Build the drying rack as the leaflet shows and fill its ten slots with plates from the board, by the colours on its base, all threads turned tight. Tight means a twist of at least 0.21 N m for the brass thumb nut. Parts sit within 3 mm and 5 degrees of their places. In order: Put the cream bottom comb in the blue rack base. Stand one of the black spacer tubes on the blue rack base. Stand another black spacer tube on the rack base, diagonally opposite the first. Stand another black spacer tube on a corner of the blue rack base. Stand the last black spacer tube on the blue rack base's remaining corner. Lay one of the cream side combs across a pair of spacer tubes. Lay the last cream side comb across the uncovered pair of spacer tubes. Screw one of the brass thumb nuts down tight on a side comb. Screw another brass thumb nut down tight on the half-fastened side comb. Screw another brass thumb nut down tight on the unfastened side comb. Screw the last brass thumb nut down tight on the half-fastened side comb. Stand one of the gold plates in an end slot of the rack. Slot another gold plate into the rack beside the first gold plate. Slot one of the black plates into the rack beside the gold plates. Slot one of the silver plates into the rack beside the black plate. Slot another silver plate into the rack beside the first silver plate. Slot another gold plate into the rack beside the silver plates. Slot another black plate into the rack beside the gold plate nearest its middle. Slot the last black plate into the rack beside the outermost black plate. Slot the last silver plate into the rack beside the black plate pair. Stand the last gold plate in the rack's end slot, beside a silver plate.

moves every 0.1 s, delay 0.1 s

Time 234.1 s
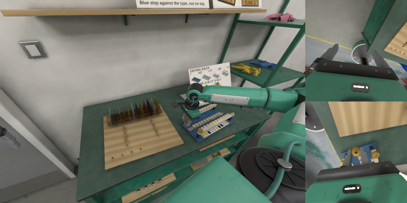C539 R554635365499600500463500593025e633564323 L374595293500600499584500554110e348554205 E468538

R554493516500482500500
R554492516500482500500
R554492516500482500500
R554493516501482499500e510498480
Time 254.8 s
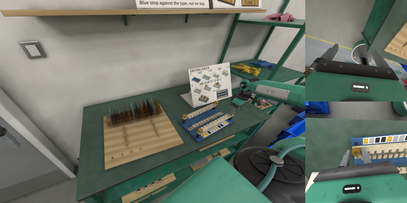C539 R635640391500600500418500442034e645556302 L374595293500600499584500554110e348554206 E468538

R500499499500445500500
R499498499501442500500
R500499498501442500500
R500498498501442500500e500502501
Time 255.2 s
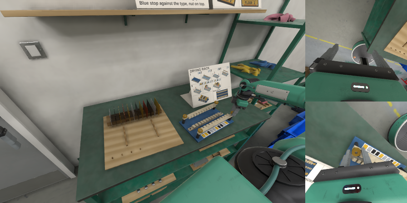C539 R635640391500600500475500403034e645557302 L374596293500600499584500554110e348554206 E468538

R500498499501442500500
R500499499501442500500
R500499499501442499500e500503501
R499499499501442499500
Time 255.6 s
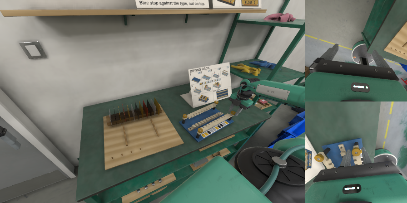C539 R635640391499600500555500417034e645557302 L374596293500600499584500554110e348554206 E468538

R499498499501441500500
R500498498500442500500
R500498499500442500500
R500499499501443500500e500503501
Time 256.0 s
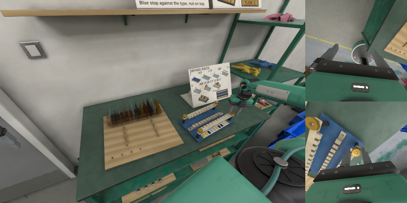C539 R635640391500600500600500496034e645557302 L374595293500600499584500554110e348554206 E468538

R500499499501443500500
R500498499501442500500
R499499498501442500500
R499499499501442500500e500503501
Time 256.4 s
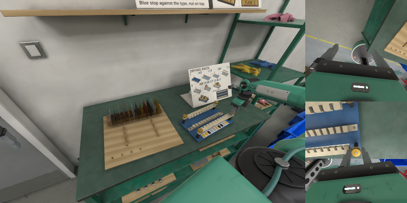C539 R635640391500600500578500563034e645557302 L374595293500600499584500554110e348554206 E468538

R500498499501442500500
R500498499500442500500
R500499498500442499500
R499499499501442500500e500503501
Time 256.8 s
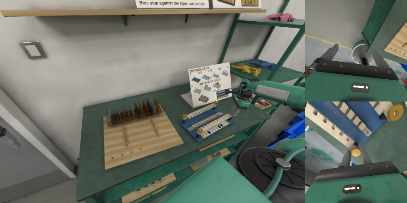C539 R635640391500600500496500600034e645558302 L374595293500600499584500554110e348554206 E468538

R500499499501442500500
R500498499501442500500
R500499498500442499500
R499499499500446500500
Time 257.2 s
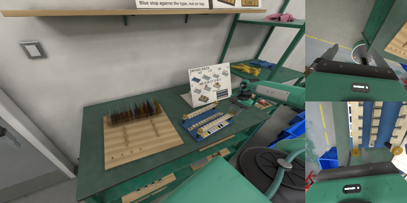C539 R635640391500600500423500564034e645558302 L374596293500600499584500554110e348554206 E468538

R499498499500465500500
R500498499501486500500e501504499
hold
R500499499500500500481
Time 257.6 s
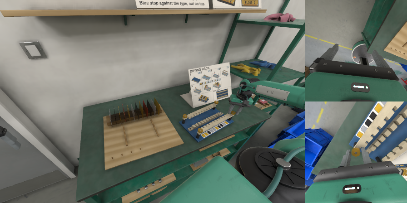C539 R635640391500600500404500527034e645559301 L374596293500600499584500554110e348554206 E468538

R500499498
hold
hold
hold
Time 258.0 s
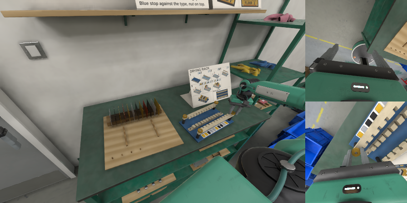C539 R635641391500600500404500527027e645559301 L374596293500600499584500554110e348554206 E468538

hold
R499498499500523500500
R499498499500546500500
R499498499500558500500
R499498499499558500500
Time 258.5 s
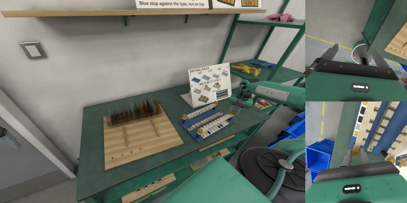C539 R635641391500600500430500572027e645558302 L374596293500600499584500554110e347554206 E468538

R499498499499558500500e499502503
R499498499500558500500
R499498499500558500500
R499498499500558501500
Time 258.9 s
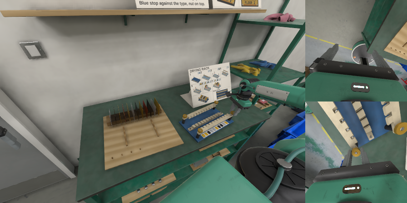C539 R635640391500600500496500600027e645558302 L374596293500600499584500554110e347554206 E468538

R499498499500558501500e500502501
R499498499500558500500
R499498499499558500500
R499498499499558501500
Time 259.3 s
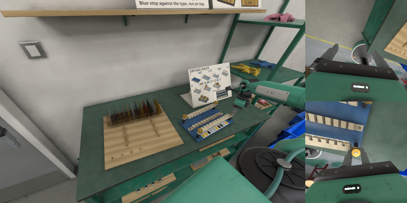C539 R635640391500600500578500563027e645558302 L374596293500600499584500554110e347554206 E468538

R499498499500558501500e500501500
R499498499500557500500
R499499499500558500500
R499499499500559500500
